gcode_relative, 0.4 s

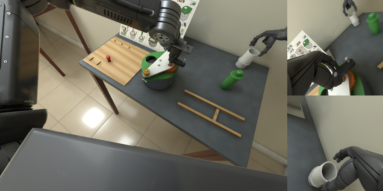R 687 -451 111, 0 0 -100, 98 20 0, 63, tips 13 2 104, 20 77 106, 5 77 105, -9 33 55, -18 33 50. L 497 -43 155, 0 0 -100, -90 45 0, 19, tips 13 -25 104, 20 -57 105, 6 -57 105, -8 -34 52, -17 -33 48. Base. Head 10 60. Camera 120 10 487, 49 9 -87, 17 -98 0

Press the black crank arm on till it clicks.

T1 G91 G1 X0.0 Y0.0 Z0.0 A0.0 B0.0 C0.0 S63.0
T2 G91 G1 X0.1 Y0.8 Z3.8 A0.0 B0.0 C0.0 S4.5
T2 M100 (ring) 0.1 0.1 -1.4
T2 M100 (little) -0.4 0.0 -1.6
